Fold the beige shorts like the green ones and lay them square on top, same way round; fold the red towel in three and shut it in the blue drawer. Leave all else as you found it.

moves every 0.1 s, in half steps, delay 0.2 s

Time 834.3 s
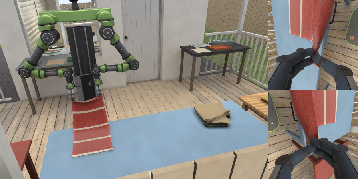C527 R357704619514579440518438423000t500498640i512502643m488506645e267639635 L415704634514579440482562577000t500506642i512494645m488494645e492648679

R507514477 L506514473
R510520467504502501500 L509520461503500503500
R511526460 L511524453503500503500
R512530449504500499500 L513528445503500503500
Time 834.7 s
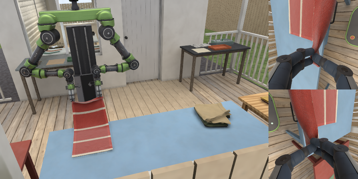C527 R358705617514579440518439423000t500498640i512502643m488506645e268640642 L415705632514579441482561577000t500506642i512494645m488494645e490648683

R513534445506500499500 L514532440504500501500
R514534442508500502500 L514534438506500501500
R514534440508500502500 L514536438508500502500
R514536438510500502500 L514536438510500502500
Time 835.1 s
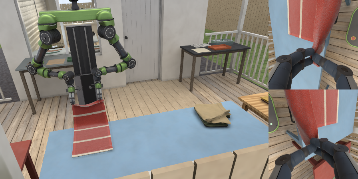C527 R360709611513580442518441422000t500498640i512502643m488506645e276643661 L417709624513581442481559578000t500506642i512494645m488494645e481650694

R513536437510500502500 L516536438510500502500
R515536436510500502500 L516536438510500502500
R513536437512500503500 L514536438512500503500
R514538438512500503500 L514538440514500503500
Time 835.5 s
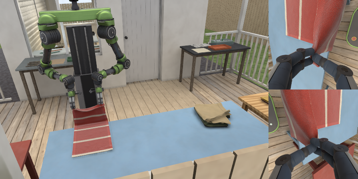C527 R362715602513583446518444419000t500498640i512502643m488506645e292649672 L419715615512583446481555581000t500506642i512494645m488494645e468654699

R514540440514500503500t500514492 L514540440514500503500
R514540440516500504500 L514540440516500504500
R514542442516500504500 L514542442516500504500
R513542444518500504500 L513542444518500504500
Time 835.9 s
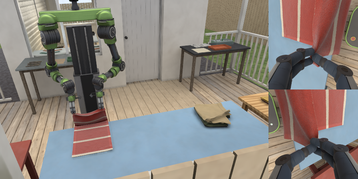C527 R364721592512586451519450416000t500499640i512502643m488505645e306655670 L421721606511587452480550585000t500506642i512494645m488494645e456658695

R513546445519500505500 L515544446518500504500
R512546447521502505500 L514548448521500505500
R512550449523500505500 L514550450521500505500
R511552453523500505500t500514492 L511552451523500505500
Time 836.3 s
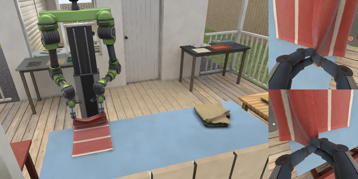C527 R366727584510591459520458412000t500499640i512502643m488505645e317661662 L423727597509591459479542589000t500506642i512494645m488494645e447662686

R510554455523500505500 L510554455523500505500
R510556457523500505500 L510556457523500505500
R509556461523500505500i500488494 L509558461523500505500
R508556465521500505500 L508556465521500505500
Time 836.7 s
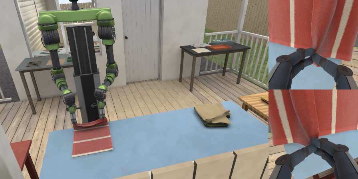C527 R368736576507595470521470407000t500499640i512502643m488505645e326664651 L425736590506595470478530593000t500506642i512494645m488494645e442665673

R507552471519500505500 L507552471519500505500
R505546477516500504500 L505544477516500504500
R504536484514500503500 L504536484514500503500
R502526490 L502526490
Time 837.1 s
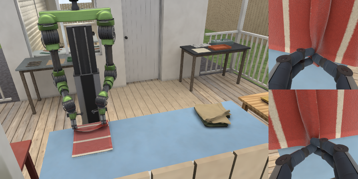C527 R369744571505598481522480404000t500499640i512502643m488505645e332665639 L426743584504598481478520596000t500506642i512494645m488494645e440665660

hold
R500506498 L500506498502500500500
hold
hold
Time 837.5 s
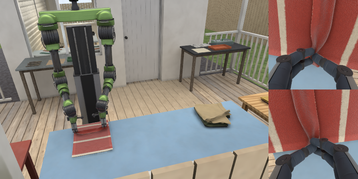C527 R369749568503599488522487403000t500499640i512502644m488505645e336665632 L426749582502599488478513597000t500506642i512494645m488494645e439665653

hold
R500504502502500500500 L500504502502500500500
R500508502503500503500 L500508502504500501500
R500510502505500503500 L500510502506500501500
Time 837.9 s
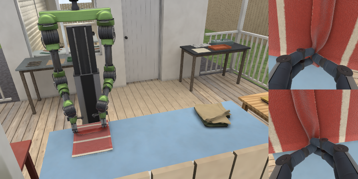C527 R369750568503599488522488403000t500499640i512502644m488505645e336665632 L426750581502599488478512597000t500506642i512494645m488494645e439665652

R500510502505500503500 L501512502506500501500
R500510502506500501500 L501512504506500501500
R499512504508500502500 L501512504506500501500
R499512504 L499512504506500501500
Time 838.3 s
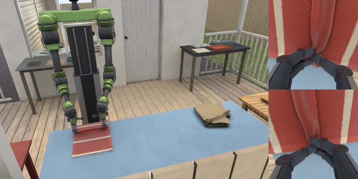C527 R369751568502600491522490403000t500499640i512502644m488505645e337665630 L427751582502600491477509597000t500506642i512494645m488494645e439664650

R500512502506500501500 L499512504506500499500
R500508502504500501500
Rt500514492
hold
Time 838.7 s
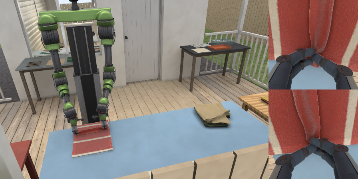C527 R369753569501600494522494403000t500499640i512502644m488505645e338664628 L427753582501600494477506597000t500506642i512494645m488494645e439664648

hold
hold
Rm500483491
hold
R500500502
R499500504
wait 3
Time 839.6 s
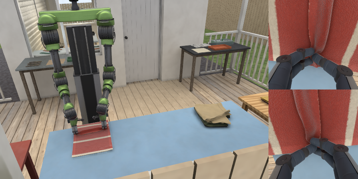C527 R369754569501600495522495403000t500499640i512502644m488505645e338664627 L427754582502600495477505597000t500506642i512494645m488494645e438664647

hold
R500500498t500512494i500489495m500486493 L502500500500500502500t500484491i500513493m500514493
R501500494t500502499i500498498m500495497 L502500499t500494497i500505497m500505497
R502500492t500488504i500511502m500509501 L503500495t500508502i500493501m500493501
R502500490t500487505i500510503m500509502 L502498492t500511504i500491502m500491502
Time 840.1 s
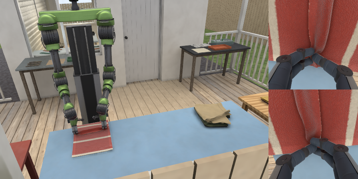C527 R369754569501600495522495403000t500499640i512503644m488504645e338664627 L427754582501600495478505597000t500506642i512494645m488494645e438664647

R502500490t500478505i500515503m500517502 L502498490t500517504i500485502m500485502
R502498490498500500500t500486503i500506501m500507501 L502498490498500500500t500509502i500492501m500492501
R502498492t500482501i500511500m500510500 L502496490496500499500t500509500i500491500m500491500
R501496494496500499500t500489501i500504500m500503500 L502496492t500503500i500497500m500497500
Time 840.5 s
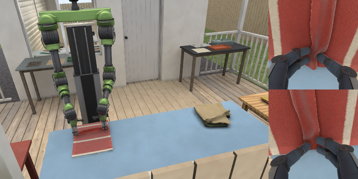C527 R369754567501600495522495403016t500483645i512515647m488516647e339664625 L427754581501600495477505597019t500519646i512482647m488482647e438664646

R501496494t500487500i500508500m500507500 L502496492496500499500t500506500i500494500m500494500
R502496492496500499500t500491499i500506500m500505500 L502496492496500499500t500504500m500496500
R502496492496500499500t500491499i500507500m500506500 L502496492496500499500t500505500i500495500m500495500
R502496492494500499500t500493499i500506500m500506500 L502496492496500499500
